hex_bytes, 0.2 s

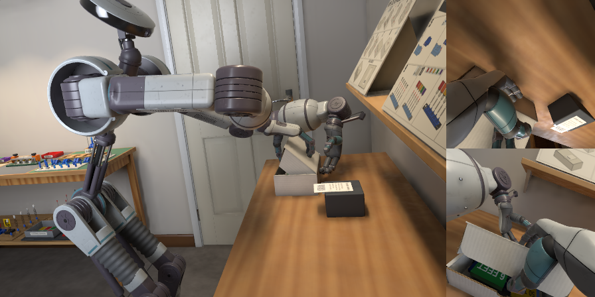R 232 374 1343, 24 95 19, 94 -19 -27, 85, tips 22 0 153, 30 104 154, 6 108 154. L 337 400 1307, -54 18 -82, 5 -97 -24, 69, tips 21 -13 153, 30 -102 155, 6 -102 154. Base. Camera 495, -3 23 97, 99 13 0

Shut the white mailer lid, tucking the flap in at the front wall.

7FD7D68038008008004848008008008008008008008008008008008008008008006AF800800800800800800800800800800800800
